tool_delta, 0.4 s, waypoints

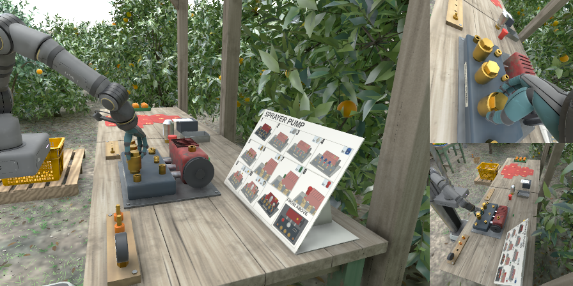R -253 295 884, -6 99 -10, 47 11 88, 36, tips 13 12 105, 20 61 105, 5 61 105. Base. Camera 412, 1 27 96, 100 -3 0

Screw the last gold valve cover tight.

R499497500499513618486t501527493i499486497m500485495 B500500500
